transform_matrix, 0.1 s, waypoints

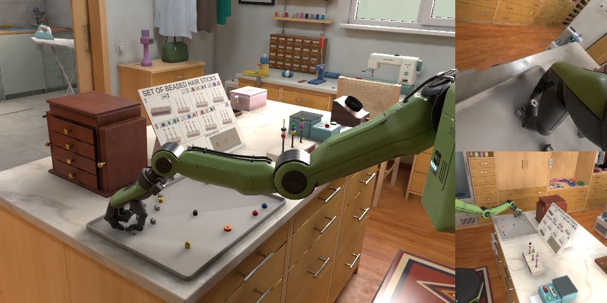R 745 -140 1, 0 0 -100, 100 3 0, 3, tips 17 34 107, 18 60 108, 6 44 74, -10 40 66. Base. Camera 358 660 551, 17 -92 -36, -98 -19 4
matrix: -0.032 0.999 -0.003 0.745 0.999 0.032 0.000 -0.140 0.000 -0.003 -1.000 0.001; gripper: 0.003; thumb: 0.017 0.034 0.107; index: 0.018 0.060 0.108; middle: 0.006 0.044 0.074; ring: -0.010 0.040 0.066
base: 0.000 0.000 0.000

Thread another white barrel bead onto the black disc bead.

matrix: -0.021 1.000 -0.001 0.744 1.000 0.021 0.004 -0.140 0.004 -0.001 -1.000 0.000; gripper: 0.001; thumb: 0.017 0.034 0.106; index: 0.019 0.055 0.108
